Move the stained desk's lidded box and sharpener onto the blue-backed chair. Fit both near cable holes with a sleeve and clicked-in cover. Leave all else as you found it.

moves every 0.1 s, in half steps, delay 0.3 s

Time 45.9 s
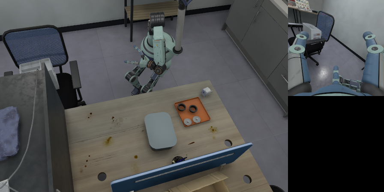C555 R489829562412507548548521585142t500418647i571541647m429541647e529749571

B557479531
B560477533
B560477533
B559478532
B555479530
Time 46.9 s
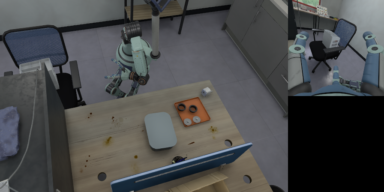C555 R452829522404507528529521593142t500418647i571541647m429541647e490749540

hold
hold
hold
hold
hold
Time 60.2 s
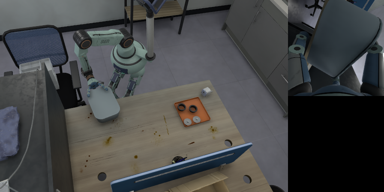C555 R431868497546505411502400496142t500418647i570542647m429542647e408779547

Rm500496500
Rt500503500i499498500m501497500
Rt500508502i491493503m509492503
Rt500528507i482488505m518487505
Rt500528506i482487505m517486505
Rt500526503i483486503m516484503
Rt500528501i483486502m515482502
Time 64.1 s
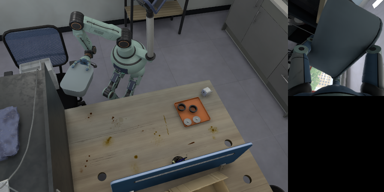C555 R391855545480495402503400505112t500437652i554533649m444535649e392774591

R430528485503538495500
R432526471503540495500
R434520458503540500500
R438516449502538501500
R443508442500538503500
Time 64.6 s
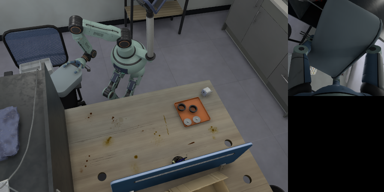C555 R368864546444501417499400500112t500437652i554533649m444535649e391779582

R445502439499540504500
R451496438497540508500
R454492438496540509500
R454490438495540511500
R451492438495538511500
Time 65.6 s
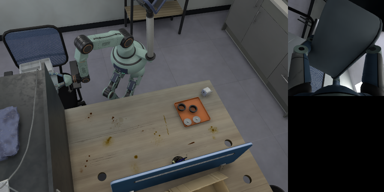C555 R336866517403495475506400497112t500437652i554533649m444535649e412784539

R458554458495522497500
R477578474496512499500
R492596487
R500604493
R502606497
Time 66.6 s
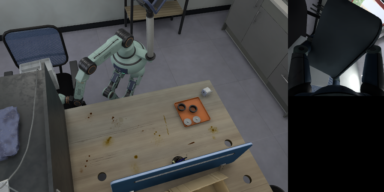C555 R322909507400499500501400500112t500437652i554533649m444535649e413831532

R471554526500498500500
R471542524500498497500
R478534517499498494500
R487526508500498493500
R490518503499500492500
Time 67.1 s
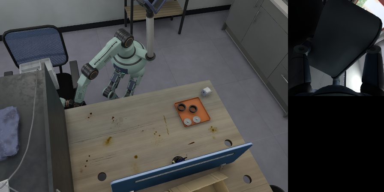C555 R316926512400501500499400500112t500437652i554533649m444535649e412848538

R493512500499500494500
R497506498500500497500
hold
hold
hold
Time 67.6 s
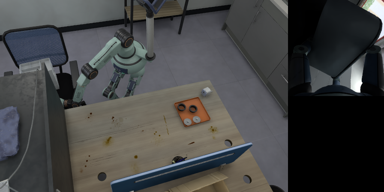C555 R313933514400510500490400500112t500437652i554533649m444535649e411852541

hold
R500500500500500500500t500516501i493492501m506493501
R497498500500502497500t500501500i500500501m500500501
R496492499499504494500t500498500i502501500m498501500
R494490501500506490500t500497501i503501501m496501501
R497488500500508486500t500493500i510504500m492503500
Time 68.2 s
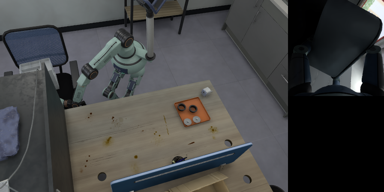C555 R313933514400510500490400500112t500437652i554534649m444535649e411853541

R499490502498512482500t500488497i514506498m489504498
R505490503497516476500t500487495i514505496m488503497
R515492503498516472500t500487494i510503496
R525492503496516470500t500487494i503501499m498500499
R532488503495514469500t500489494i499500500m501500500
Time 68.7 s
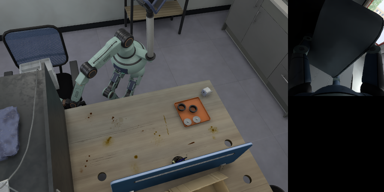C555 R312931514402519506481402502135t500426650i566539649m435540649e410845539

R537468499495510469500i497499501
R538442498496506470500t500496498
R531418498495504472500t500504503
R525402496494502471500t500506504
R523400495494500471500t500506503
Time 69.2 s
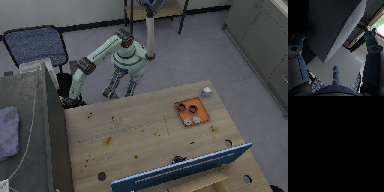C555 R320926515413546517454411509142t500411643i571541647m429541647e410819533

R521406495496500475500
R514430498497502480500
R507458497498502489500
R501478498499500494500
R500490500
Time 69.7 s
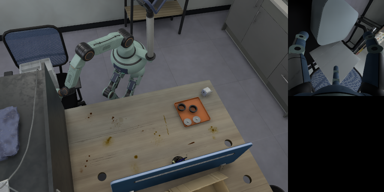C555 R328902514427567514435426514142t500418647i571541647m429541647e413788537

R500496500
hold
hold
R513490502500498500500t500506500i495497500m505497500
R528478505502494501500t500512500i490494500m510494500
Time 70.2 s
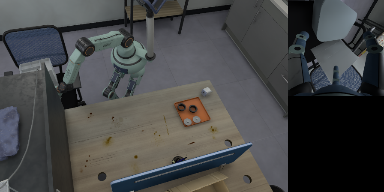C555 R329898514430570514432428514142t500418647i571541647m429541647e413785538

R552464510503490502500t500511500i491495500m509494500
R572454512503488502500t500509499i491495499m509495499
R587448508504484501500t500506500i491495500m509495500
R594448505503484500500t500505500i491495500m509495500
R596450499500484500500t500505500i490494500m510494500
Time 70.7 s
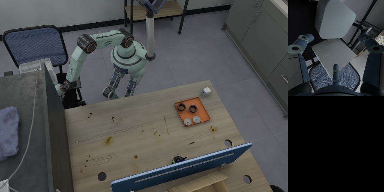C555 R339890515428569510432427509121t500431647i560534647m441534647e419774539

R599452492500484500500t500507500i491495500m509495500
R598456486500486500500t500508500i496498500m504498500
R597458481500488500500t500508500i497498500m503498500
R599458475499488502500t500499500i495497499m505497499
R598460472499488502500t500509500i481489497m519489497
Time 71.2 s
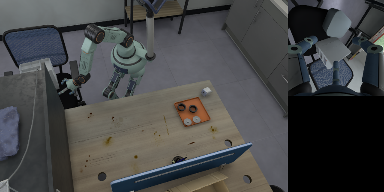C555 R366877514427568499432427497095t500442647i547527647m453527647e435755542

R595464469499488502500t500503500i501500500m499500500
R596466465499488502500t500503500i506503501m494503501
R597468463499488502500i509505501
R597470463499488502500
R600472463498488499500m499501500
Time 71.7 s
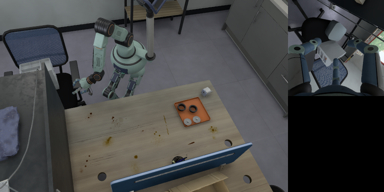C555 R390867506426567490434426491078t500449647i539522646m461522646e448747544

R599474465498488499500
R599478467500490500500
R600480466500490500500
R602482467498488499500
R601484469500486497500
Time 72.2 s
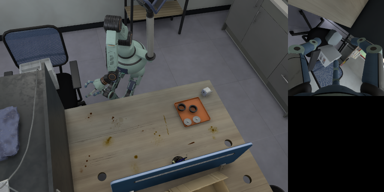C555 R417859496427566481436425485088t500448647i545526647m455526647e462741547

R602486470500486497500
R602488470500488497500
R603490472500486497500
R603490472498486496500
R604492471498486496500
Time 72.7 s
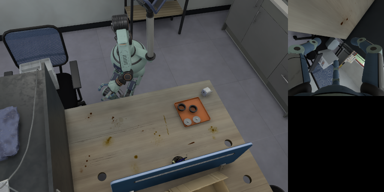C555 R446855487431567472437425478088t500448647i545526647m455526647e473739548

R604496471500484497500
R604498471497484498500
R601496471497484498500
R602498470498484496500
R604502468496484495500
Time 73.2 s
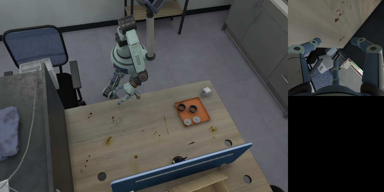C555 R478852478437568461439427470088t500448647i545526647m455526647e487741546

R605502466496484495500
R602502467498484496500
R600504466499486494500
R603506465500486493500
R602504467500486493500
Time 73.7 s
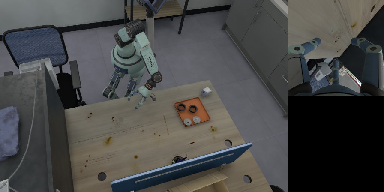C555 R506852469446569451442428463088t500448647i545526647m455526647e499747543

R602502467503486492500
R602502470507488490500
R604500471509488487500
R606496475510486485500
R605494479512486484500
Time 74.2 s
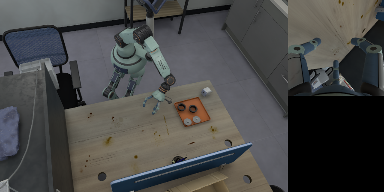C555 R535854460457573448442433454088t500448647i545526647m455526647e512756540

R606490485513484482500
R604484488514484480500
R599480492512484479500
R591480496511482478500
R570484498509486484500
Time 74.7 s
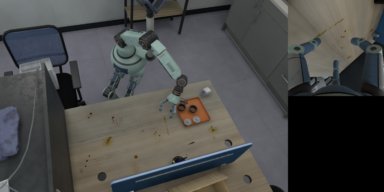C555 R565852455475585453440448439088t500448647i545526647m455526647e522765538

R543488498505490489500
R520494499
hold
hold
hold
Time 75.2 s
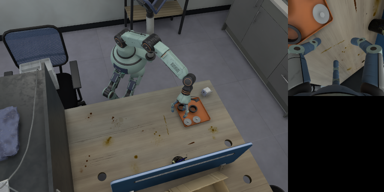C555 R581848454491590457441460430088t500448647i545526647m455526647e526769538

B500500503
B500501513
B500501527
B501502541
B501502552
B501502561
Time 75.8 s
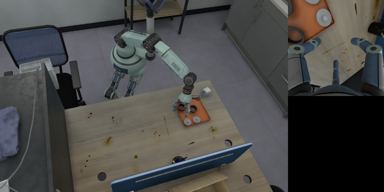C555 R585848457492590457443460428088t500448647i545526647m455526647e526769539

B502503568
B502503571
B502503573
R500500500 B501503571
B501503566
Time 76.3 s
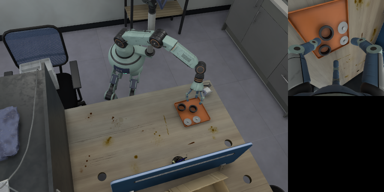C555 R613848485502590456460460417088t500448647i545526647m455526647e537769550

B501502558
B502502548
B501502536
B501501523
B500500509
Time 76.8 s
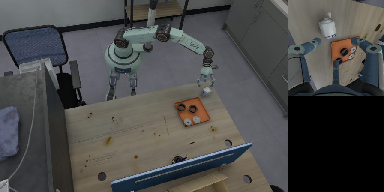C555 R636848522512590458482460410088t500448647i545526647m455526647e547769568

hold
hold
hold
hold
hold
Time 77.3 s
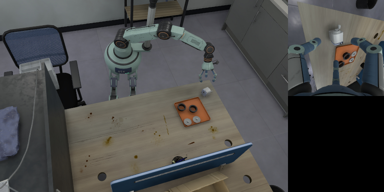C555 R640848531515590458487460409088t500448647i545526647m455526647e549769573

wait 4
R501512491499498502500t500499500i501501500m499501500
R503524482499496502500
R504540471500492503500
R503552461499490504500
R503556461499490504500
R506552467498492503500
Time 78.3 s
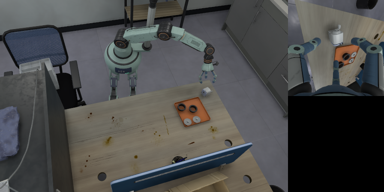C555 R641852529515590458490460409089t500448647i545526647m455526647e550772571

R505542479
R504536488
R501534491
R501530491
R502524494
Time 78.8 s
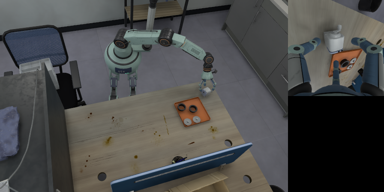C555 R642865520515590459497459409089t500447647i546526647m454527647e553782567

R502516497
R501508498
hold
hold
Rt500505500i496498500m504498500
